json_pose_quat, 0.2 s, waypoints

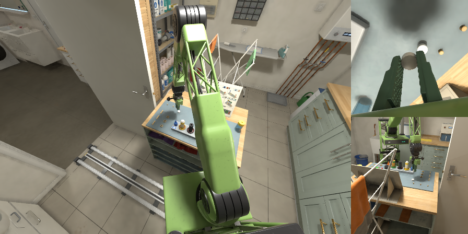R 795 56 943, 1 0 -100, 97 26 1, 22. Base. Head -8 50. Camera 16 184 1759, 64 -9 -77, -14 -99 0
{"arm": {"position": [0.795, 0.056, 0.943], "rotation": [0.003, 0.609, 0.794, 0.003], "gripper": 0.022}, "base": [0.000, 0.000, 0.000], "head": [-0.139, 0.872]}

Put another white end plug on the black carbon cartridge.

{"arm": {"position": [0.741, 0.035, 0.955], "rotation": [0.001, 0.608, 0.794, 0.000], "gripper": 0.000}, "head": [-0.136, 0.872]}
